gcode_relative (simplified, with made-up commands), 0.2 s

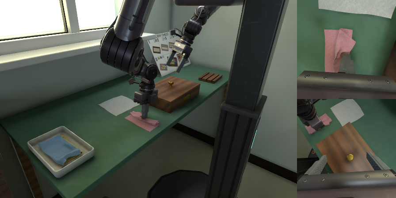R 274 -182 183, 27 38 -88, 82 -57 0, 110. L 269 66 14, 1 13 -99, -7 -99 -13, 0. Base. Camera -196 668 482, 53 -72 -45, -81 -59 0

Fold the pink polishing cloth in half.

T1 G91 G1 X0.0 Y-0.3 Z-0.1
T2 G91 G1 X0.5 Y5.0 Z-0.1 A-2.0 B0.0 C0.0 S19.0
